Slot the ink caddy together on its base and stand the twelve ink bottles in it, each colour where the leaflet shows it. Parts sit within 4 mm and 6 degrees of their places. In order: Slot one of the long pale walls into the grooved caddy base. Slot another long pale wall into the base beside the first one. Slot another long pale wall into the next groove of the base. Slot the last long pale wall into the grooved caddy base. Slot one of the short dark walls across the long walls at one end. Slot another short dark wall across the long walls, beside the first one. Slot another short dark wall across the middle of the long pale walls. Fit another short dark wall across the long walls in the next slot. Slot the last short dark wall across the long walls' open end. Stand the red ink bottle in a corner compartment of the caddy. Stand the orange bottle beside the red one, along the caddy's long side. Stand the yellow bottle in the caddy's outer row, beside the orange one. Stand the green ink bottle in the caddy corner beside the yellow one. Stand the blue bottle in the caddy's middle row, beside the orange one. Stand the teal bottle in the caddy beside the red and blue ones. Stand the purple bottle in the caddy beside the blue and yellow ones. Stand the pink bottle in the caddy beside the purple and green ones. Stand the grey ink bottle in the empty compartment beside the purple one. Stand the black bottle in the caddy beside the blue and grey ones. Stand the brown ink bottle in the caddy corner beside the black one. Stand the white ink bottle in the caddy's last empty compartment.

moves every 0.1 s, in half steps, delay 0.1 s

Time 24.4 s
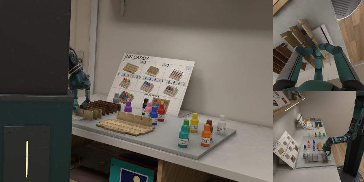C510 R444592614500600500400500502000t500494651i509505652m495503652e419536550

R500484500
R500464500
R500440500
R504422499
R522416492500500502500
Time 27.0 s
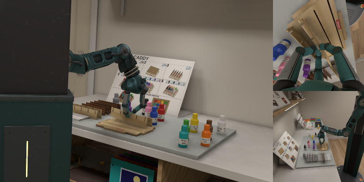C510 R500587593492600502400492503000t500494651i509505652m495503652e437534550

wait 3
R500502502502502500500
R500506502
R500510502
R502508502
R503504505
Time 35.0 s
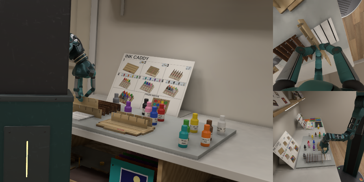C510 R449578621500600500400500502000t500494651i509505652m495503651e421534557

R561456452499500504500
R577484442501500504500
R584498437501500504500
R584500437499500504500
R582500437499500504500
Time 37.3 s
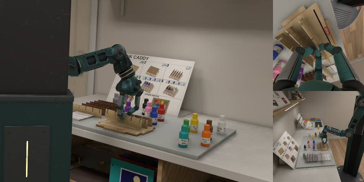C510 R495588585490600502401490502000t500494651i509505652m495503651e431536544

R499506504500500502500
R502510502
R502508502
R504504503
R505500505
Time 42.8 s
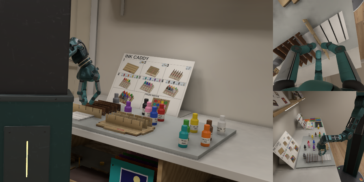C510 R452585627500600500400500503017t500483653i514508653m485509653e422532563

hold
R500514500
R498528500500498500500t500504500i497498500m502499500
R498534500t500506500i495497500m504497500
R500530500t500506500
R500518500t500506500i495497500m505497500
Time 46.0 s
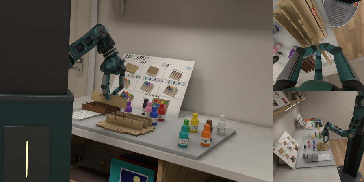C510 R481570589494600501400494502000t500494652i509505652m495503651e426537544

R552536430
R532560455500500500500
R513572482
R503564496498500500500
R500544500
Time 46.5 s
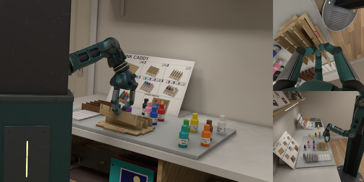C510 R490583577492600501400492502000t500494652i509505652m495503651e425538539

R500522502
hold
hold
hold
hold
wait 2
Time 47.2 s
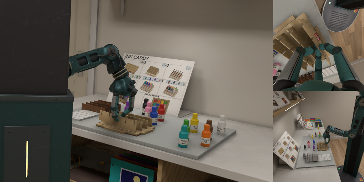C510 R490587577492600500400492502000t500494652i509505652m495503651e424538538

hold
R498500502500502498500
R498506502
R498510502500500500500
R502508502
R505504505
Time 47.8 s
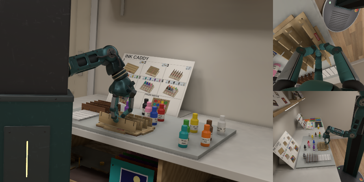C510 R490589577493600501400493503000t500495652i509505652m495503651e424538538

R505502505
R505500505
R504500499
R503502494500500498500
R501504494497500493500
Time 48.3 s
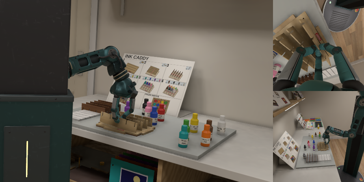C510 R491589578493600500400493503000t500494652i509505652m495503651e425538539

R498506500495500491500
R498508502495500491500
R496508501495500493500
R496506501
R498506502
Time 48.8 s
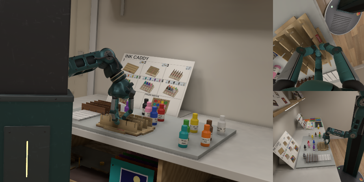C510 R490591577499600497400500503000t500494652i509505652m495503651e423538538

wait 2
Ri462478463m534480466
Rt500522484i470483474m526485476
Rt500504495i489494492m507496493
Rt500491500i504502499m493504500
R500502500t500489501i506504500m491505501
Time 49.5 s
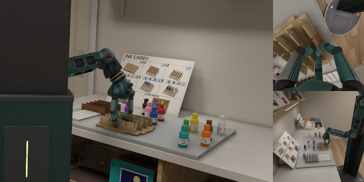C510 R490591577499600497400499503000t500494651i509505652m494503651e423538538

Rt500489502i506504500m491505502
Ri505503501m493504502
Rt500499500i501501500m498501501
Rt500501500i500500501
hold
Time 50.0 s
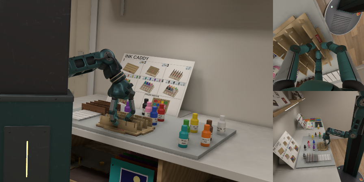C510 R490591577499600497400499503019t500482652i515509652m485509652e423538538

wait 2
R500498500
hold
R500496500
R500482500i499500500
R498464502
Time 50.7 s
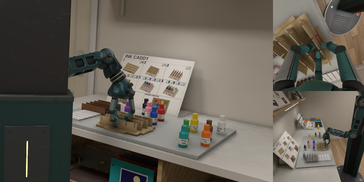C510 R490591577499600497400499503018t500483652i515509653m485509652e423538538

R497440506500496500500
R491428515500492500500
R479446537500482500500
R468474559500470500500
R462492571500464502500
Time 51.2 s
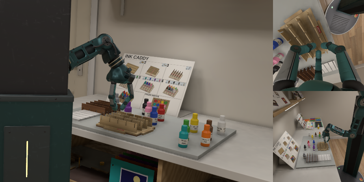C510 R487577583500600497400500494017t500483652i515508653m485508652e424538539

R459498572502464502500
R460500570502464502500
R462500569502464500500
R462500571502464500500
R460500570502464502500
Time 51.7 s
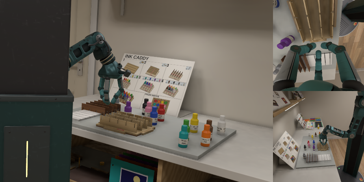C510 R477576602501600497408500461017t500483652i515508653m485508652e425537544

R460500570504464503500
R462500571504464501500
R462500571502464500500
R462500571502464500500
R462500569502464502500
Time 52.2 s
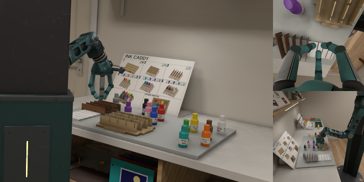C510 R467576620501600498426499433017t500483652i515508653m485508652e426536551

R462506567502464502500
R467522561502470500500
R474540548502476500500
R483544528502486500500
R492536509502494500500
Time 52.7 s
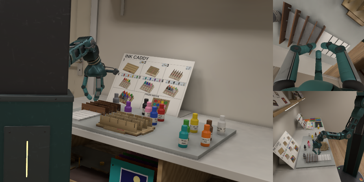C510 R458582636500600499447499415017t500483652i515508653m485508652e427533560

R498522500
hold
R502500500502500500500
hold
R500500500
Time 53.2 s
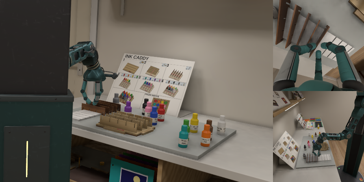C510 R458586637500600500448500415017t500483652i515508653m485508652e426533560

hold
hold
R500510500
R498522500t500503500i497498500m502499500
R498526500t500505500i495497500m504498500
R500522500
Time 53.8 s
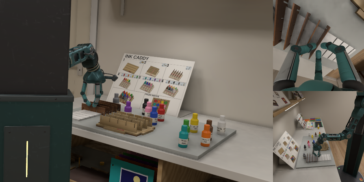C510 R458589636500600500448500415015t500484652i514508653m486508652e426533559

R500512500t500505500i495497499m504497500
Rt500505500i495497499m504497500
Rt500500499i499499500m504497500
Rt500499500m505497500
Rt500499499m506497499
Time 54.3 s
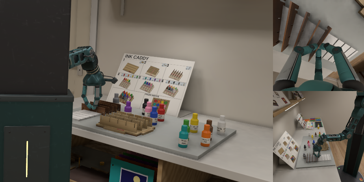C510 R458591636500600500448500415006t500488653i509505653m491505653e426533559

Rt500508497i491495495m508496495
Rt500521488i476486482m521488483
Rt500532479i465480468m532481468
Rt500532477i464479464m535480464
Ri465480465
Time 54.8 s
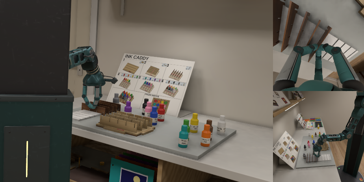C510 R458591636500600500448500415000t500490652i505503651m495503651e426533559

R500496500
R500482500
R500464500
R500438500
R502422498500502500500
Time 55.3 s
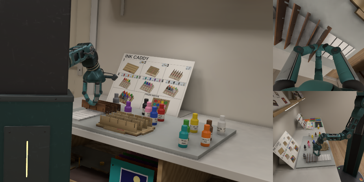C510 R458586636500600500448500415000t500490652i505503651m495503651e426533559

R508426487500514500500
R514444476498528500500
R517466470498536500500
R517482470500538500500
R517494470498536500500
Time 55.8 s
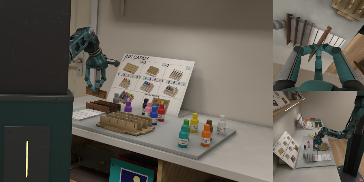C510 R461571632500600500431501427000t500490652i505503651m495503651e427533560

R519498471498536500500
R519500471498536500500
R517500470500536500500
R517500470500536498500
R519500469498538498500
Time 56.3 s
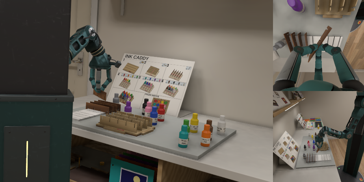C510 R465571624500600500411500454000t500490652i505503651m495503651e427534558

R519500469498538500500
R517500470498536500500
R517502470498536500500
R519500471500536500500
R519500469500536500500
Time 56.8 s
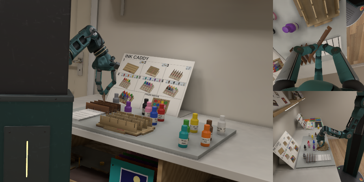C510 R470571616501600499401501486000t500490652i505503651m495503651e427534556

R518500468498536498500
R517500470498536498500
R517500470498536500500
R519500471500536500500
R519500471500538500500
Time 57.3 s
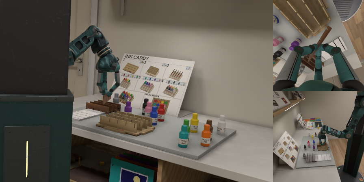C510 R475571607501600499402501519000t500490652i505503651m495503651e428534556

R517500470498536500500
R517502470498536500500
R517516474498532500500
R514532480500526500500
R506538487500514500500
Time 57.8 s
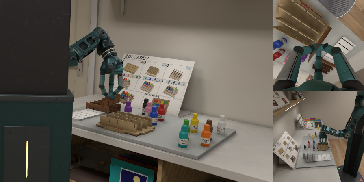C510 R480573600501600498413502549000t500490652i505503651m495503651e431534556

R501536494
R500522500
hold
hold
hold
hold
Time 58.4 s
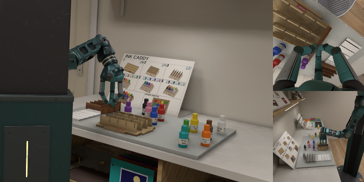C510 R480579599501600498415502552000t500490652i505503651m495503651e430534555

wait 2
R500502500
R500508500502502502500
R500516500
R500520500500500502500
R500520500
R500520500t500524485i472484476m528484476
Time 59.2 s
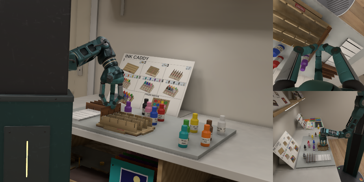C510 R480582599499600498415500553000t500490652i505503651m495503651e431534554

R500516500t500509495i490494493m510494493
R500512500t500499500i501500500m499500500
R500508500t500499500
Rt500499500i501501500m499501500
R500502500t500499499i501501499m499501499
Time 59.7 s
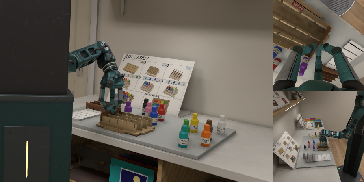C510 R480586599499600498415500553003t500487652i507504652m493504652e430534554

Rt500496499i505503500m495503500
Rt500495499i506504500m493504500
Rt500495500i506504501m493504501
Rt500499501m496502501
Rt500501501i502501501
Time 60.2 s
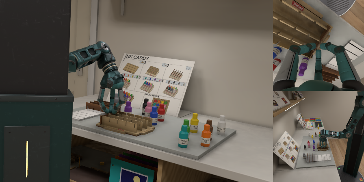C510 R480586599499600498415500553015t500482652i513507651m487508652e430534554

hold
hold
hold
R496494501
R493490503
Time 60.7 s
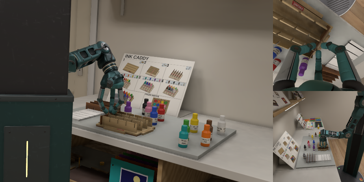C510 R480586599499600498415500553018t500483653i515509652m485508652e430534554

R489492506
R486498510
R488508508
R495514503
R498510500
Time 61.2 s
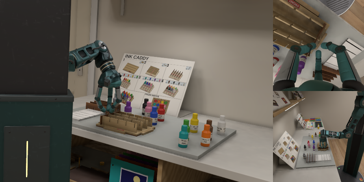C510 R478586601499600498415500553018t500483653i515509652m485508652e430534555

hold
hold
R500504500
R500502500
R500496500
R500486500
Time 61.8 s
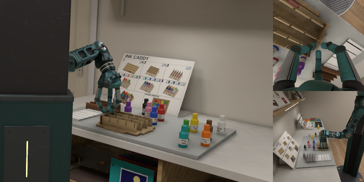C510 R478586601500600498415501553017t500484652i515509652m485508652e430534555

R500470500
R497460506500494500500
R493458515500484500500
R490468525500474500500
R489484531500466500500
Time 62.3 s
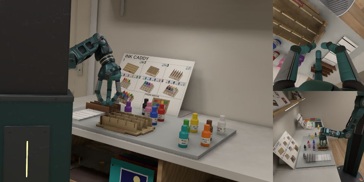C510 R477577603500600498411500546017t500483652i515508652m485508652e430534556

R488496534500464500500
R486500534502464500500
R486500534502462500500
R486500532500462500500
R488500534500464500500
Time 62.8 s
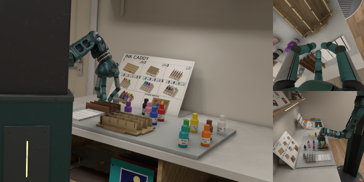C510 R473576612500600499401500514017t500483652i515508652m485508652e428534557

R488500534502464500500
R488500534502464500500
R486500534502464500500
R486500534502464500500
R486500532500462500500
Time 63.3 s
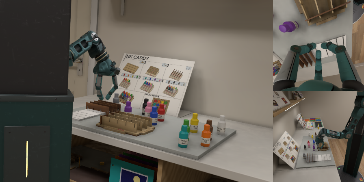C510 R470576621500600499402500481017t500483652i515508652m485508652e428533559

R486500534500462500500
R486500534502464500500
R488500534502464500500
R488500533502464500500
R486500532500464500500
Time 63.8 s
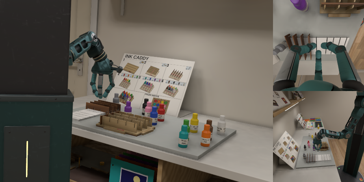C510 R467577630500600499414500449017t500483652i515508652m485508652e428532561

R486500534500464500500
R488502534502464502500
R488508534502462502500
R488518533502464500500
R487530528502468500500
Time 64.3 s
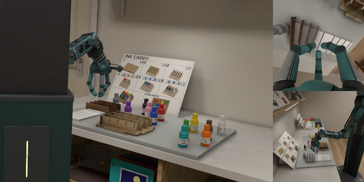C510 R463578639500600499436499423017t500483652i515508652m485508652e429531565

R490538521502476500500
R496538511502488500500
R497528504500496500500
hold
R500502500
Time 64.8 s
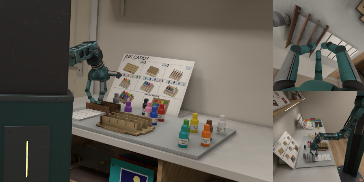C510 R462586643500600499447499415017t500483652i515508652m485508652e429530566

hold
hold
R500500500
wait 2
R500510500
R498522500t500503500i498499500m502499500
R498526502t500505500i496498500m504498500
R498522500t500505500m504497500
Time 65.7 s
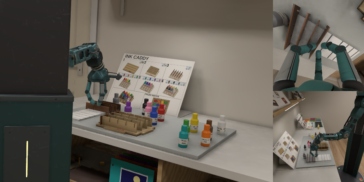C510 R462588643500600500447500415017t500484653i514508652m485508652e429530566

R500512500t500505500i496497500m504497500
Rt500505500i496497500m505497500
Rt500500499i496497500m505497500
R500500500t500499499i500500499m505497499
Rt500503499i498499499m503499499
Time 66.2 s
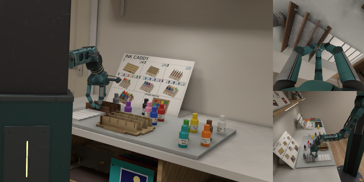C510 R462591643500600500447500415006t500489653i510506653m490506654e429530566

Rt500516493i484491490m516491489
Rt500528484i471483476m529483475
Rt500534475i464479464m537479462
Ri466481466m535480464
Rm534480465
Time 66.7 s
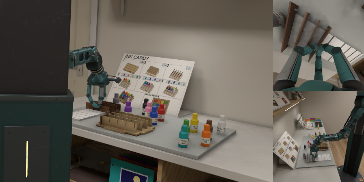C510 R462591643500600500447500415000t500490653i506503651m495503651e429530566

Rm534480466
hold
R500500502
hold
hold
hold
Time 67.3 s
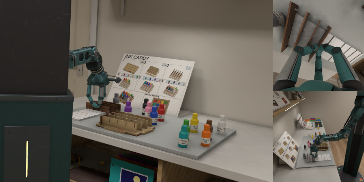C510 R462591643500600500447500415000t500490652i505503650m495503651e429530567

R500482500
R500462500
R500436500
R501422496500502500500
R509424483500514500500
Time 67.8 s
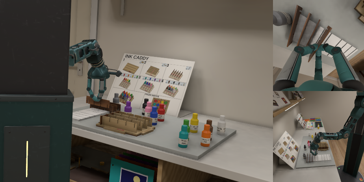C510 R462582643500600500447500415000t500490652i505503650m495503651e429530566

R518444468500528500500m533480467
R521468463500536500500
R523486461498536500500
R523496461498536500500
R523500461498538500500
